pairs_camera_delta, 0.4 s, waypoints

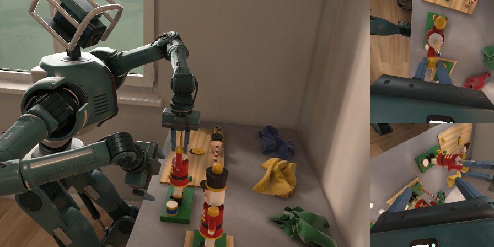R -82 146 933, 29 43 85, 21 -90 38, 110. L -17 75 1063, -5 91 41, 99 10 -9, 27. Base. Camera 1501, 5 -91 -41

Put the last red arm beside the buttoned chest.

R: position x=+0 y=+1 z=+0 rotation rx=-0.7 ry=-0.3 rz=+0.0 | L: position x=-2 y=+38 z=+17 rotation rx=+0.2 ry=-0.4 rz=-0.3 grip=-8 | base forward=+1 left=+0 turn_left=+0.0
